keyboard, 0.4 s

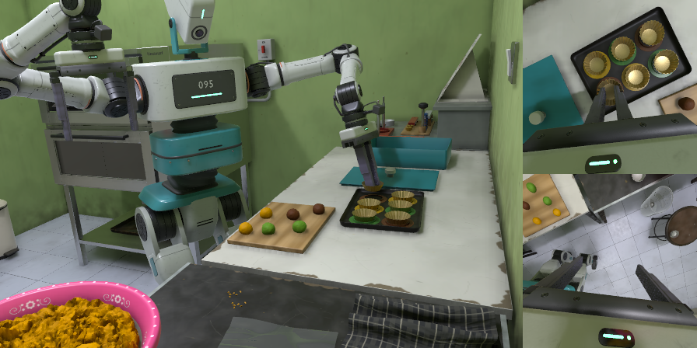R -352 145 931, 0 100 0, -83 0 -56, 128. L 289 385 1183, 21 96 -19, -65 0 -76, 20. Base. Camera 438, -2 28 96, 100 7 0

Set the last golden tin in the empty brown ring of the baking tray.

L> d1 f25
